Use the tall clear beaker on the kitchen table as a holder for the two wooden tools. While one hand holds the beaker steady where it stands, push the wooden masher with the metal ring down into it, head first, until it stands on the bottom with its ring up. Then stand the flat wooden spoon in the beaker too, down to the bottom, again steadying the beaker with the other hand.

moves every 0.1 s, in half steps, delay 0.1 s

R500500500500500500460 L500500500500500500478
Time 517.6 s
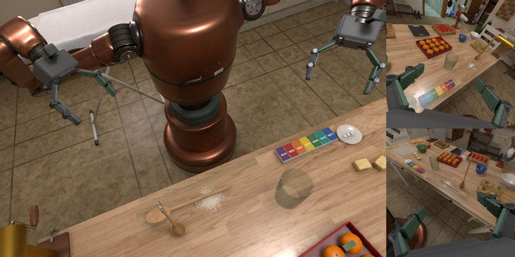C556 R424625354563563454463472411138e338651415 L590629363465556425408493538138e629594499

R506512492499502499460 L496506496
R517530477499504496460 L493516487497500500500
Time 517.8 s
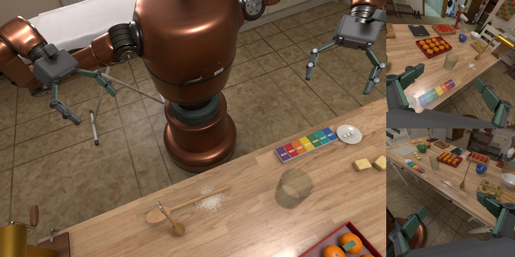C556 R424625354563563454463472411135e338651415 L590629363465556425408493538136e629594499

R531556458496506493460 L487532476494502500500e534576469
R545582441496508490460 L483548466494502500500
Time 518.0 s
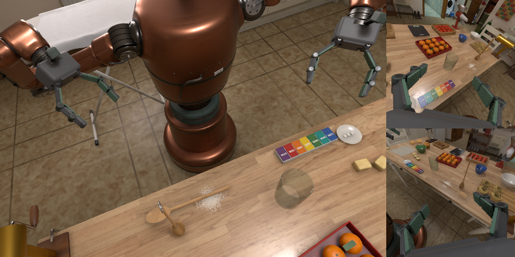C556 R425627352563562453461472412119e339653415 L589631362465555425408493538122e630597497

R554598429493510487460 L476556459493504501500
R558606422493512484460 L470560456493504501500
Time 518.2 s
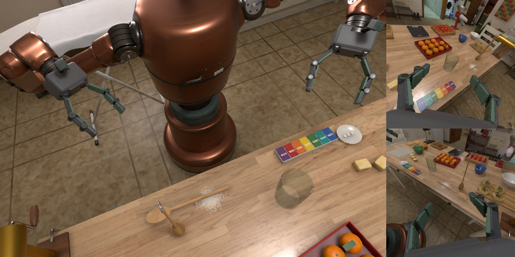C556 R429634347563560451458473413101e339656416 L588635359464554424408494539116e633604495

R563606418494514483460 L472562455492504500500
R567602414497516483468 L472562455492502500500
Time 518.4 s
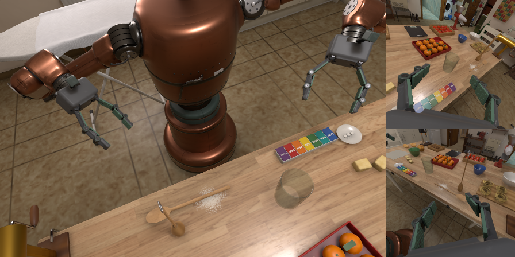C556 R434643341564556448454473415083e341661417 L586639355463552423409494540116e636611490

R571588407501522484500 L472564455492502500500
R577572398506530483500 L472562455492502500500
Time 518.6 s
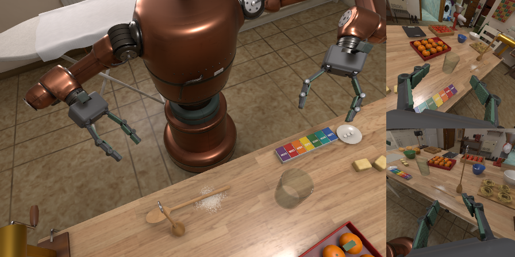C556 R440651334564553445449475417065e343666416 L584645351462550422409496541116e637617486

R577542396511536483500 L473564456492504500500
R577512398517542486500 L473562456492504500500
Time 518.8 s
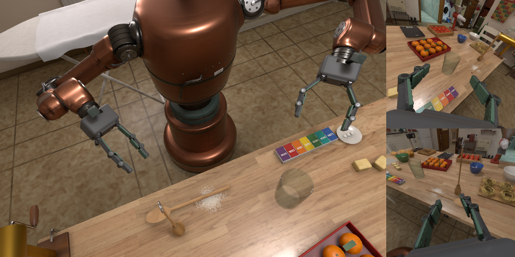C556 R446657325562552441442479421056e344667411 L581650348462548421409496542116e638622482

R570482405520544489500 L473564456492504500500
R563460413523546492500 L473562456492502500500
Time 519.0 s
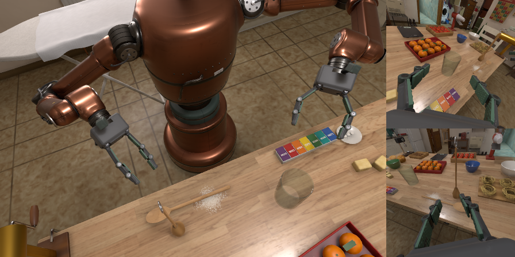C556 R453658317557553437433486427056e346663401 L579655344461546421410498543116e639627478

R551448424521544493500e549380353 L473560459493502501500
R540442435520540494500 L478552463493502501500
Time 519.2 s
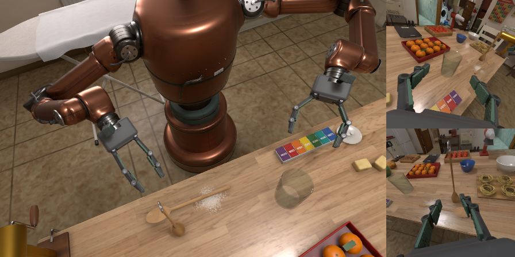C556 R458655311550556434424492435056e350655388 L577660340460545420410499544116e639633474

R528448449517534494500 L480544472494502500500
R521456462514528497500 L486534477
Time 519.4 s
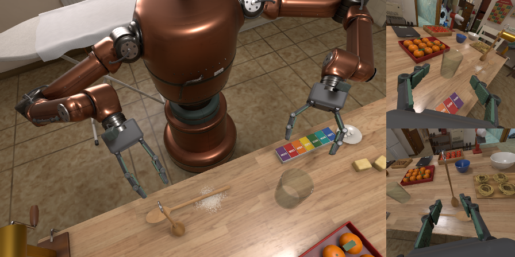C556 R461651306544559432417496444056e354646376 L575664337459543419411499545116e638637470

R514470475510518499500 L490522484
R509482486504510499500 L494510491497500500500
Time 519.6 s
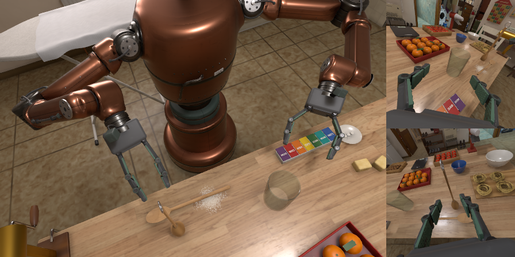C556 R463648303539561431413499450056e359641369 L574667335459542419411500545116e638640468

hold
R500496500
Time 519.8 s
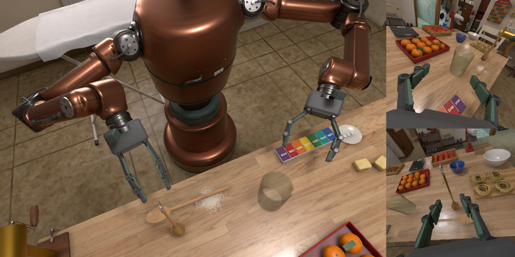C556 R464646301537562431412500452056e361639366 L574668334459542419411500545116e638641467

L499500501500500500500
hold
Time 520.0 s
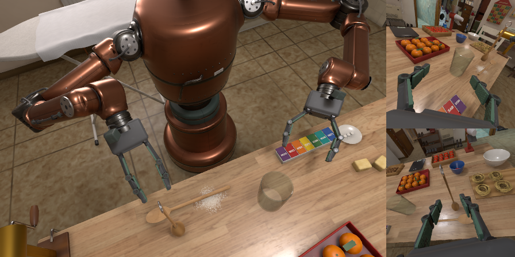C556 R464646301537562431412500452056e362639366 L574668334459541419411500545116e638642467

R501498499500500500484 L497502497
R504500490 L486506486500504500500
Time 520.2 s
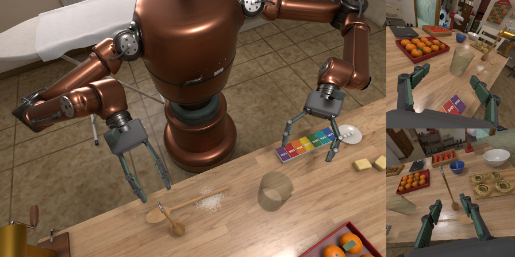C556 R464646301537562431412500452056e361639366 L574668334459542419411500545116e638642467

R510504482 L472512472500508500500
R516508470 L451522453500512500500
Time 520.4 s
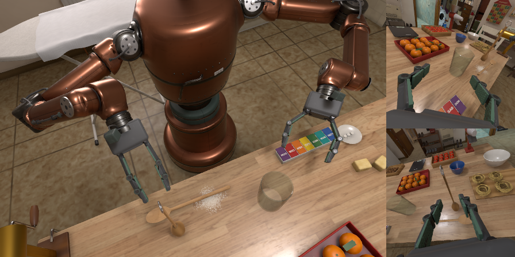C556 R464646301537562431412500453047e362639365 L573669333458542419411500546116e638642466

R521510462 L437528439500516500500
R524508456 L428532430500518500500
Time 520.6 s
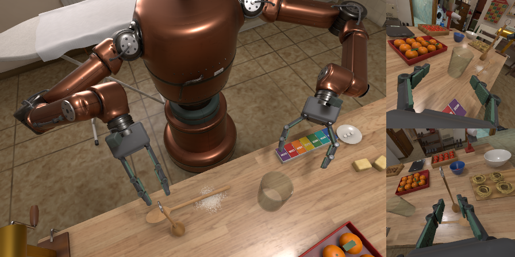C556 R466647298537562431412500453040e363640364 L569671329455542421413500549116e637646462

R524508453 L425536428500520500500
R526508455 L422536428500520500500
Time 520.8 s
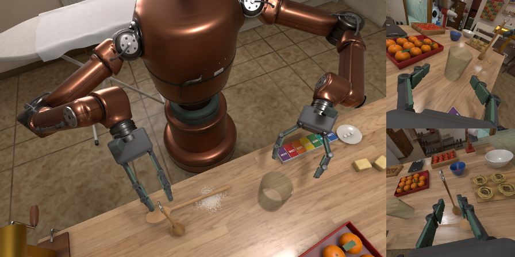C556 R468648294537562431412500453040e366641362 L563673323451542423416500554116e634651454

R524510456 L424534429500518500500
R523508460 L430532435500516500500
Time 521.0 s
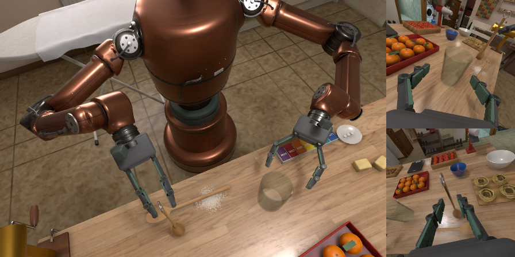C556 R470648291537562431412500453040e368643359 L557676317447542426419500559116e630656446

R520506463 L441526443499514499500
R516504473 L453522456499512499500
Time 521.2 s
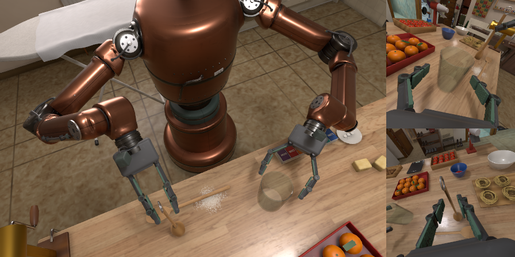C556 R472649287537562431412500453040e371644357 L551679312443542429422500562116e626660439

R511504480 L465516467
R506502489 L479510482500504500500
